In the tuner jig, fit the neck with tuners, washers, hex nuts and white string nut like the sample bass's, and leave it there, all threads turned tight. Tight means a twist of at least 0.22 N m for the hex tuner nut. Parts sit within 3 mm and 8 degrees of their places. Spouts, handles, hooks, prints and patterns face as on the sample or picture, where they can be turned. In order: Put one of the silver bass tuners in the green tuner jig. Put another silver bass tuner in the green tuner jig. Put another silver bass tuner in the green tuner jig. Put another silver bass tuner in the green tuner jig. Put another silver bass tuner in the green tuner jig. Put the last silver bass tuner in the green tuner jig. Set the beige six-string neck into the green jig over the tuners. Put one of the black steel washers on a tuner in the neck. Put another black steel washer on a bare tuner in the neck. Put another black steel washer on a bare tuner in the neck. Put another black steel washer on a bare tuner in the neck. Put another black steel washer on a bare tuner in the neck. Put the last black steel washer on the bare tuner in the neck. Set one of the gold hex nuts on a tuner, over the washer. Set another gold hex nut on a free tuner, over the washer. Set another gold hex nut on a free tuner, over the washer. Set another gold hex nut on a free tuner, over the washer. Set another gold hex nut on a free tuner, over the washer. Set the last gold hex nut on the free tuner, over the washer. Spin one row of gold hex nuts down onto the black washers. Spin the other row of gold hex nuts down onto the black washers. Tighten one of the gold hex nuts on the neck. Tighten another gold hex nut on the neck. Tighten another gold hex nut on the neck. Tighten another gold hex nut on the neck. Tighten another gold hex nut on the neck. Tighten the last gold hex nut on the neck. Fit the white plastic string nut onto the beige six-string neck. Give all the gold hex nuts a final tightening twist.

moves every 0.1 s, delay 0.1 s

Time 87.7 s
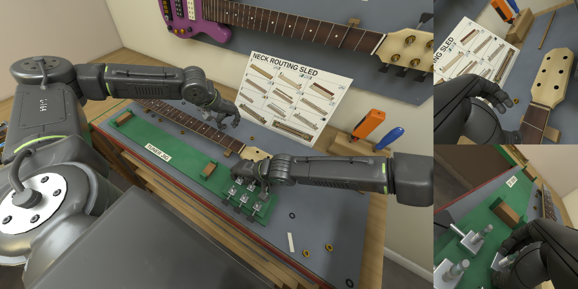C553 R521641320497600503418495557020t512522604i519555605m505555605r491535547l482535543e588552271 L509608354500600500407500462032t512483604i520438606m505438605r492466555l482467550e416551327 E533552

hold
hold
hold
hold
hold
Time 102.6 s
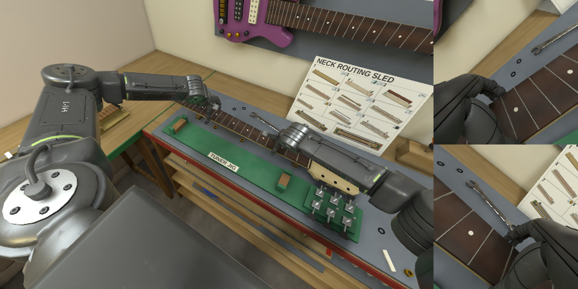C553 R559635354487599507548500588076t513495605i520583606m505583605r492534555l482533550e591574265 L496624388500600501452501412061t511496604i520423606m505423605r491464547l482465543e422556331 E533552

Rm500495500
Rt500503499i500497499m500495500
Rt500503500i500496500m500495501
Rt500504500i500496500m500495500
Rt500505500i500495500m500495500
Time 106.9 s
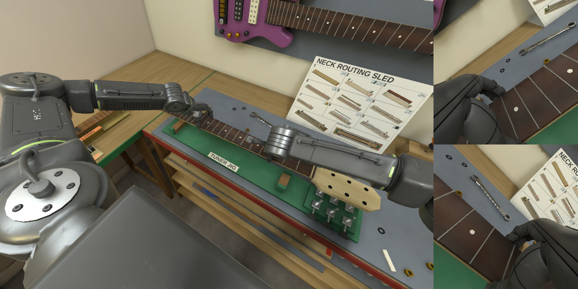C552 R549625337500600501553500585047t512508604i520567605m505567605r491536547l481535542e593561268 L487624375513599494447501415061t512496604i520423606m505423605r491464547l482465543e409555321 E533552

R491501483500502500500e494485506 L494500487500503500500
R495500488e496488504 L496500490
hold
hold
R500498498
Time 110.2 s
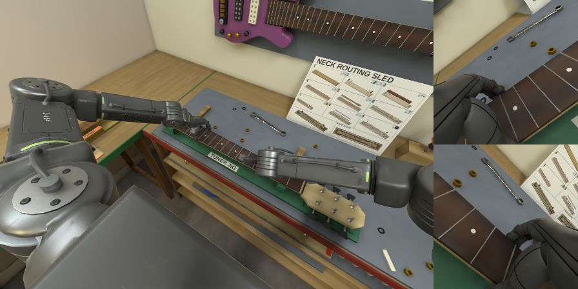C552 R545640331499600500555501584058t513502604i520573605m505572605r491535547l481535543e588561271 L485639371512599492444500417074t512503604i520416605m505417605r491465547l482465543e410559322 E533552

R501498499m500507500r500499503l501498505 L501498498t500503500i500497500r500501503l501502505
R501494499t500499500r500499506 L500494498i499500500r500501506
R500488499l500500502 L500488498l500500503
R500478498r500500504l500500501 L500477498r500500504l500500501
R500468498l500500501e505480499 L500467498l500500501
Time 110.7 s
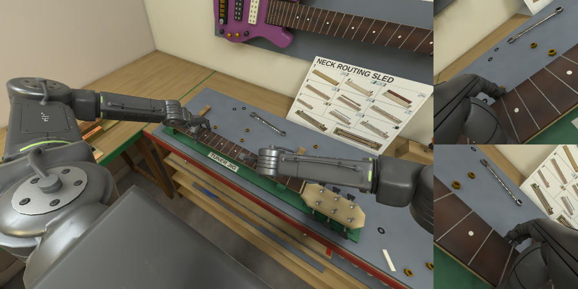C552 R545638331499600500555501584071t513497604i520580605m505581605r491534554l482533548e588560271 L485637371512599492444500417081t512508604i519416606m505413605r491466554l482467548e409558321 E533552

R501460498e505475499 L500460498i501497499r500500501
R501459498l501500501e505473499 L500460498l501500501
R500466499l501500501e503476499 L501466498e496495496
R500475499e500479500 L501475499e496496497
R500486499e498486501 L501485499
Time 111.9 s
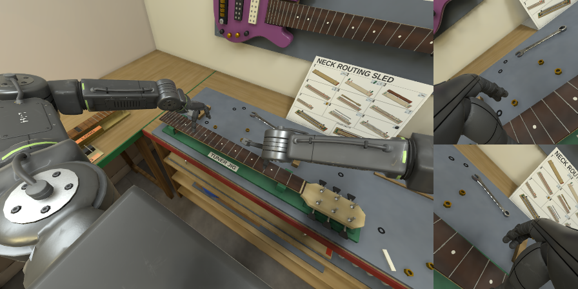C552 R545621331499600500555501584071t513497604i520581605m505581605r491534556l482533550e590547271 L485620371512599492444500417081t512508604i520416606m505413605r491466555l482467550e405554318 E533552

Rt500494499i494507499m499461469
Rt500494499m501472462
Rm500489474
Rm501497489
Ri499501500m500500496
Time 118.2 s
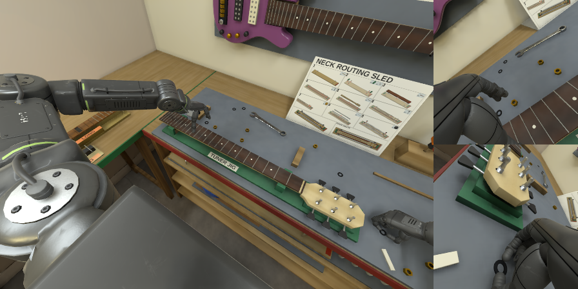C552 R632652283500600500442500582012t514517590i516544591m505537561r491534555l482533549e623568208 L485620371512599492444500417081t512508604i520416606m505413605r491466555l482467550e405554318 E533552

Ri501496499m500500497l501500498
Rr500500498
R499500499t500502499m500500497r500500498l500500498
R499495499
R497487500m500500498r500500498l500501498
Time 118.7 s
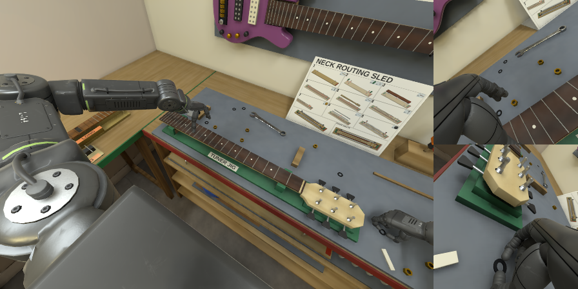C552 R632652283500600500442500582011t514518591i516545592m505537557r492534551l482533546e623568208 L485620371512599492444500417081t512508604i520416606m505413605r491466555l482467550e405554318 E533552

R488472507500504500500
R475459515500508500500e505474494
R461451524500512500500i501495497m500501499r500501499l500501499e505467497
R451449531500514501500e504465503
R447452533501516501500e503465511
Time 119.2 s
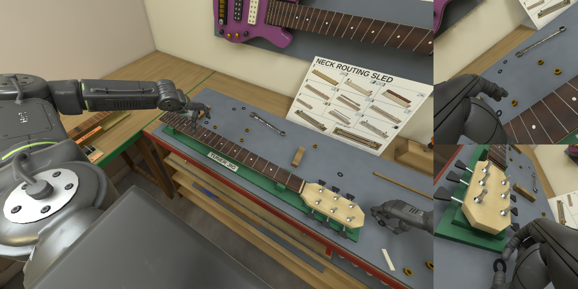C552 R624639288501600500450501586011t514518591i517545592m505537555r492534549l482534544e624561206 L485620371512599492444500417081t512508604i520416606m505413605r491466555l482467550e404554318 E533552

R449459532501515501500
R464476522501511501500r500501499
R479493512
R492503503
hold
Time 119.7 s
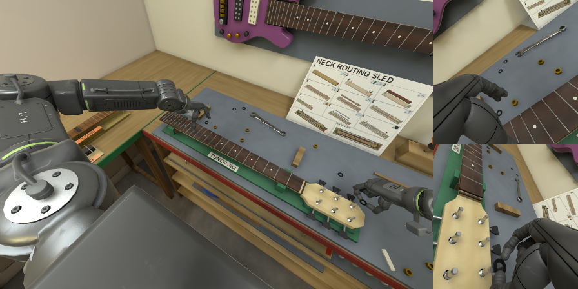C552 R608627298500600500464500593011t514518591i517545592m505538555r492536548l482535544e625550210 L485620371512599492444500417081t512508604i520416606m505413605r491466555l482467550e405554318 E533552

hold
hold
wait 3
R500500498
R501500498
hold
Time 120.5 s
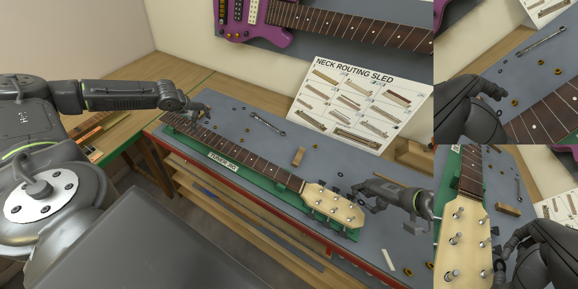C552 R608628298500600500464499593011t514518591i517545592m505538555r492536548l482535544e624550211 L485620371512599492444500417081t512508604i520416606m505413605r491466555l482467550e404554318 E533552

hold
hold
R500505501502500498500
R500511502504500496500
R500514502504500496500e499510504
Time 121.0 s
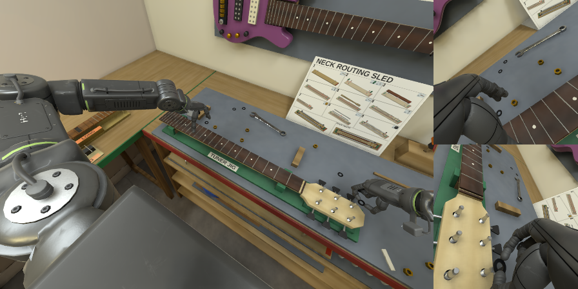C552 R609629298501600501464499593011t514518591i517545592m505538555r492536548l482535544e624550211 L485620371512599492444500417081t512508604i520416606m505413605r491466555l482467550e404554318 E533552

R499513501e500510501
R499512500
R500511499
R500511499
R499512499t501502499i499495496
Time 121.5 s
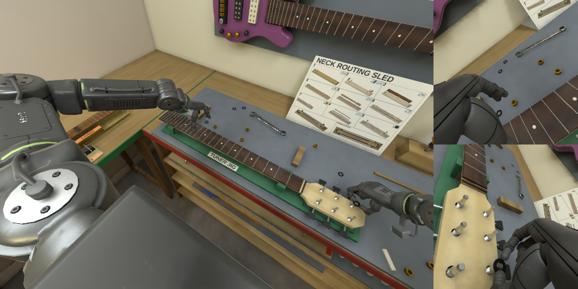C552 R609634299504600504464497593011t514518591i517545592m505538555r492536548l482535544e624553212 L485619371512599492444500417081t512508604i520416606m505413605r491466555l482467550e404554318 E533552

R499512499
R499511499
R500508499
hold
Rt500502499i501496498
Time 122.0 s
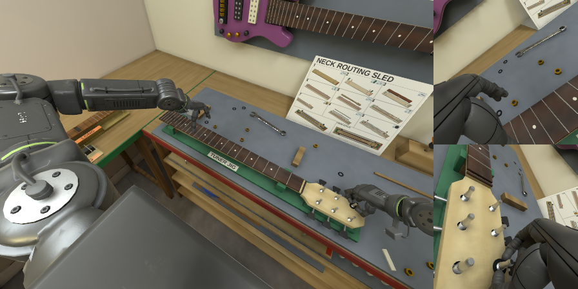C552 R609638299504600504464497593011t515518591i516545591m505538554r492536548l482535544e624555214 L485619371512599492444500417081t512508604i520416606m505413605r491466555l482467550e404554318 E533552

Rt499500499i500497499m500499501r500500501l500500501
Rl500499501
Ri501497498m500499502r500499502l500499502
Ri500499499m500500501r500499500l500500501
Rt501501500i500501500m500501499r500500499l500501499
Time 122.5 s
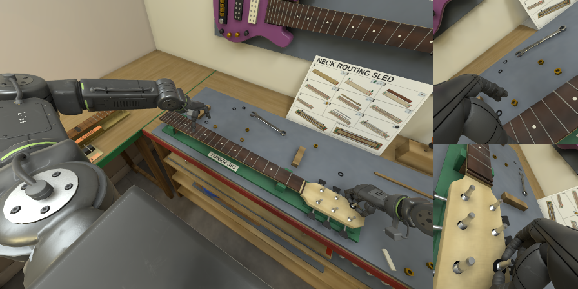C552 R609639299504600504464497593011t514517591i516544591m505537556r492535550l482534545e624556214 L485619371512599492444500417081t512508604i520416606m505413605r491466555l482467550e404554318 E533552

R499500499t501500500
Rt500498500i500502500
R499497499t500497500i500503500
R500490499t499496500i499504500
R505484492t498492501i498513500m500499503r500500502l501499502
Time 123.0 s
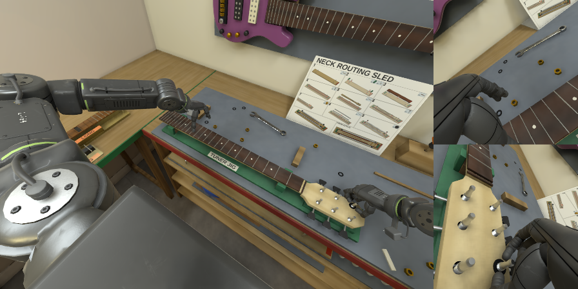C552 R609638299503600504464497593015t515515591i516547591m505538555r492535549l481535544e624556214 L485619371512599492444500417081t512508604i520416606m505413605r491466555l482467550e404554318 E533552

R515480481t498488506i497520500m500500505r500498503l500499502
R528485465500501501500t499493504m500499506r500498503l501498503
R539496451t499498501r500498503l500499503e498503453
R547506441499500501500t500502497m500500503r500500502l501499502e495506451
R552512437498500501500t498504496r500500502
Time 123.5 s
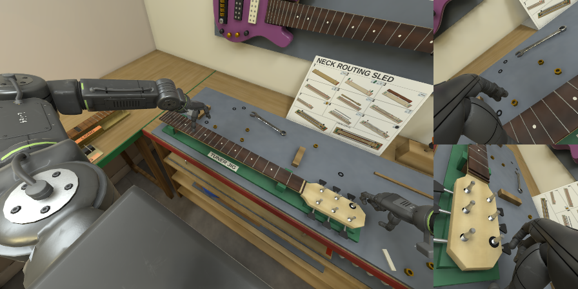C552 R618634288503600504465497594034t513506594i513567592m505536561r492533553l482533548e624555202 L485619371512599492444500417081t512508604i520416606m505413605r491466555l482467550e404554318 E533552

R553514436t500504497m500500501l500500502
R553514436498500501500t500503498r500500501
R553514436499500501500t501502499r500501501
R553514435499500501500
R552514436
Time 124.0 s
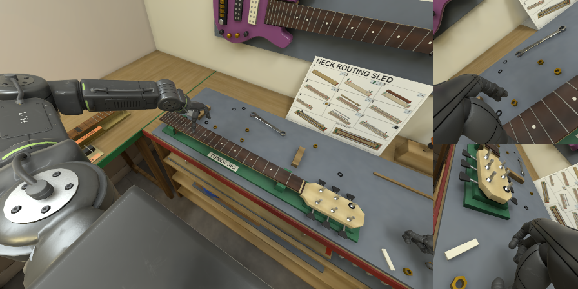C552 R640640263501600502465498594029t513511591i513568592m505537562r492533555l482533550e621558185 L485620371512599492444500417081t512508604i520416606m505413605r491466555l482467550e404554318 E533552

R551513438499500500500
R544511447499500500500
R533508459
R520505474499500500500
R510502486
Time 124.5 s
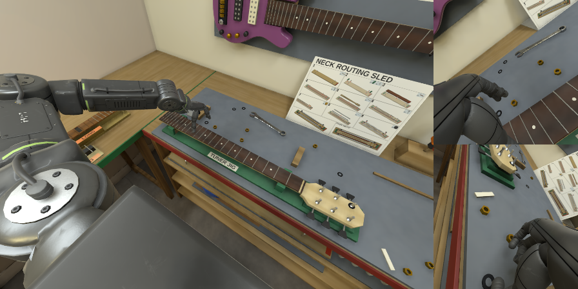C552 R658645241500600501465499594029t513511590i513568592m505536562r492534555l482533550e619561182 L485620371512599492444500417081t512508604i520416606m505413605r491466555l482467550e404554319 E533552

hold
hold
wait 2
R499500500
R499503500t501505500i501495500e502499505
R499509500499500500500
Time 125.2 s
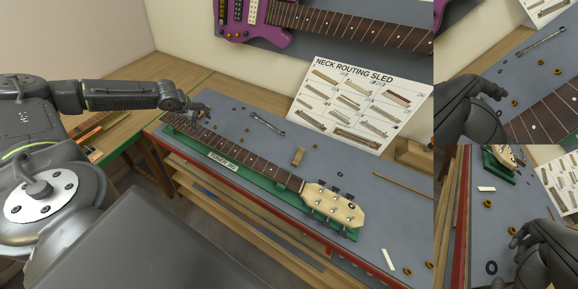C552 R660645239500600501465499594028t513511590i513568592m505536562r492534555l482533550e620561183 L485620371512599492444500417081t512508604i520416606m505413605r491466555l482467550e404554319 E533552

R499514500i501495500
R499516500t500502500i500495500
R499514500t500502500i500495500
R499510500i500495500
R499506499t500502500i500495500
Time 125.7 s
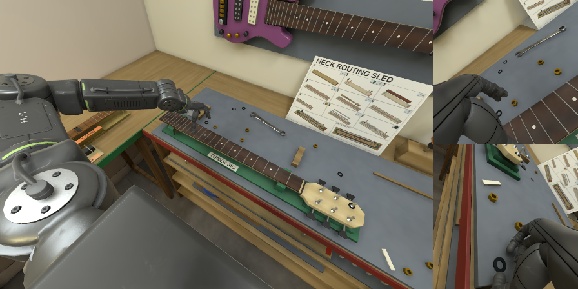C552 R660651239500600500465500594018t514517591i514559592m505536562r492534555l482533550e620563186 L485620371512599492444500417081t512508604i520416606m505413605r491466555l482467550e404554318 E533552

Rt501504500i501495500
Ri501495500
Rt501504500i501495500
Rt500504500i500495500
Rt500504500i500496501
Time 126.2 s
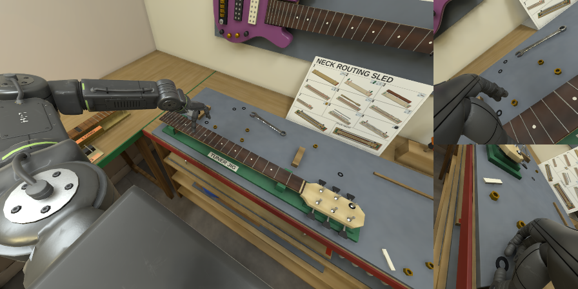C552 R660652239500600500465500594010t515522591i515552591m505536562r492534555l482533550e621564187 L485620371512599492444500417081t512508604i520416606m505413605r491466555l482467550e405554318 E533552

Rt500504500i500496501
Rt500500499i500500501
Rt500502498i501498498m500500499l500500499
Rt500504498i501496498m500500497r500500497l501500498
R499500499
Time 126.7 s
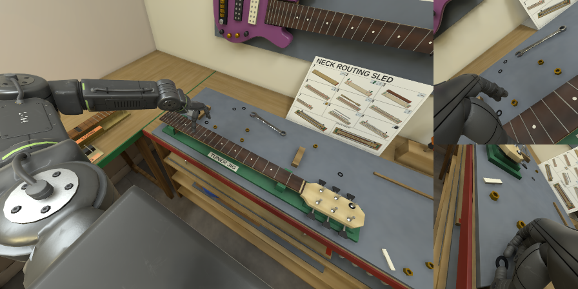C552 R660652239500600500465500594007t515524590i515550591m505536562r492534555l482533549e621564187 L485620371512599492444500417081t512508604i520416606m505413605r491466555l482467550e404554318 E533552

R499494499m500500497l501500498
R497487501m500500497r500500498l500500498
R485477511r500500498l500500498
R470471524i501495497m500500497r500500498l500500498
R454470537
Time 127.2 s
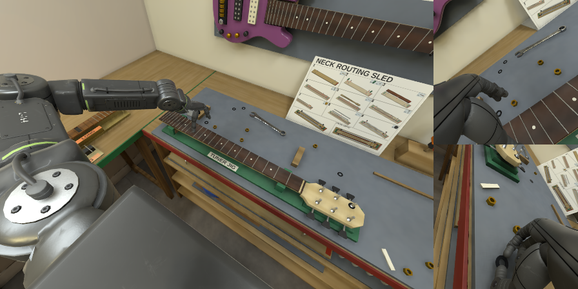C552 R657647241500600499465500594007t515524591i515551592m505536557r492534551l482533546e620562185 L485620371512599492444500417081t512508604i520416606m505413605r491466555l482467550e404554318 E533552

R444472546
R438474551m500501499r499501499l500501499
R436475553
R435475553
R436475553
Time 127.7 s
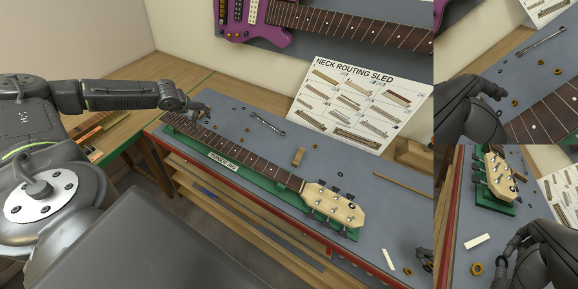C552 R635637260500600499465501594007t515524591i516550592m505537555r491534549l482534545e619557180 L485620371512599492444500417081t512508604i520416606m505413605r491466555l482467550e404554319 E533552

R436475552i500495498r500501499l500501499
R436476552
R438479550e510499538
R443484545e509498543
R460494531501500500500
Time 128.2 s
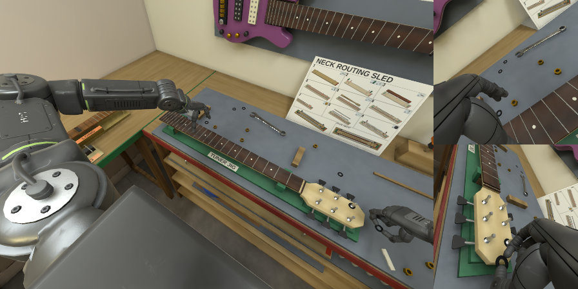C552 R609627281500600499465501594007t515524591i515550592m505537555r491535548l482535544e622557189 L485620371512599492444500417081t512508604i520416606m505413605r491466555l482467550e404554318 E533552

R478503517
R492507505
R498505499501500501500
R500502498
hold
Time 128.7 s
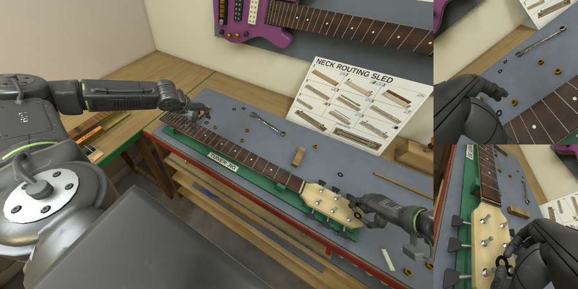C552 R601628287500600500465500594007t515524591i515550592m505537555r491535548l482535544e624557198 L485620371512599492444500417081t512508604i520416606m505413605r491466555l482467550e404554318 E533552

hold
hold
R501505500500500499500
R503510501
R503514501
R502513500
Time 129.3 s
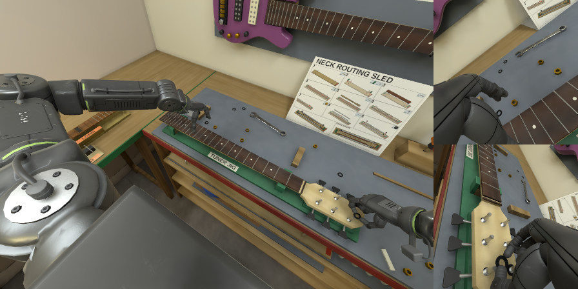C552 R602630287500600500465500594007t515524591i515550592m505537555r491535548l482535544e624558198 L485620371512599492444500417081t512508604i520416606m505413605r491466555l482467550e405554318 E533552

R500512499
R499511499
R499511499
R500512499
R500512499
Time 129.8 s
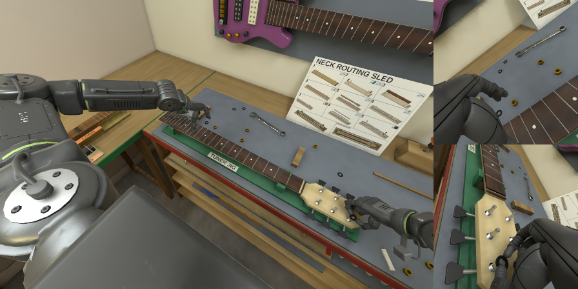C552 R602635288501600500465500594007t515524591i515550592m505537555r491535548l482535544e624560200 L485620371512599492444500417081t512508604i520416606m505413605r491466555l482467550e404554318 E533552

R500511499
R499508499
hold
hold
hold
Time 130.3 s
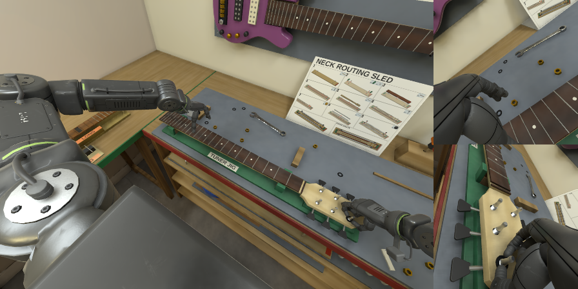C552 R602639288501600500465500594007t515524591i515550592m505537555r491535548l482535544e623561201 L485620371512599492444500417081t512508604i520416606m505413605r491466555l482467550e404554318 E533552

R500499499
hold
Rt500501499i501497498
R500500499t500499500i500499500
Ri500501500
Rt500498500i500502500
R499497499t499497500i499506500m500500501r500500501l500500501
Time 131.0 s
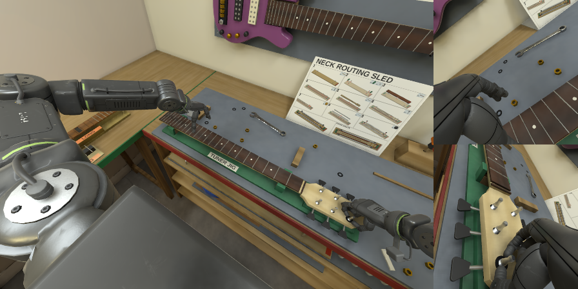C552 R602639288501600500465500594008t515523591i515551592m505537555r491535548l482535544e624561201 L485620371512599492444500417081t512508604i520416606m505413605r491466555l482467550e404554318 E533552

R499490499t499492500i499511500m500499504r500500503l500499503
R501479503500502500500t498488501i498514500m500500505
R505468509500505500500t498490500i499511499m500500505r500500503l501499504
R511470525500513500500t499496499m500500504r500500503l501499502e502490515
R520484545500523500500r500500502l501499502e502496534
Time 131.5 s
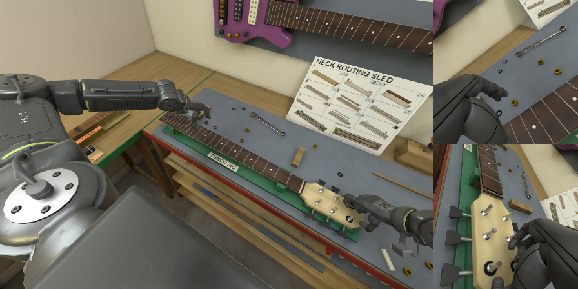C552 R603633290501600500468500595028t513511591i513566591m505537560r492535552l482534548e624560201 L485620371512599492444500417081t512508604i520416606m505413605r491466555l482467550e404554318 E533552

R527500562500532500500r500500502l500500501
R531510572500537500500l500500501
R532512576501539500500r500499501l500500501
R533513576502539500500
R528518566502535499500r500499501e476521568
